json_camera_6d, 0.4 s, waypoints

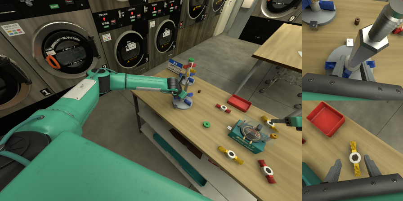R 731 116 650, -2 15 99, 100 -2 2, 57. L 230 -36 804, 56 23 80, 55 62 -56, 36. Base. Camera 650, 0 -66 -75
{"right": {"position": [0.731, 0.116, 0.650], "rotation": [-0.024, -0.989, 0.145, 1.000, -0.020, 0.024], "gripper": 0.057}, "left": {"position": [0.230, -0.036, 0.804], "rotation": [0.621, -0.751, -0.223, 0.547, 0.620, -0.563], "gripper": 0.036}, "base": [0.000, 0.000, 0.000]}

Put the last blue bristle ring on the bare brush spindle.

{"right": {"position": [0.731, 0.116, 0.650], "rotation": [-0.024, -0.989, 0.145, 1.000, -0.020, 0.024], "gripper": 0.057}, "left": {"position": [0.227, -0.036, 0.804], "rotation": [0.615, -0.760, -0.212, 0.564, 0.611, -0.556], "gripper": 0.063}, "base": [0.000, 0.000, 0.000]}
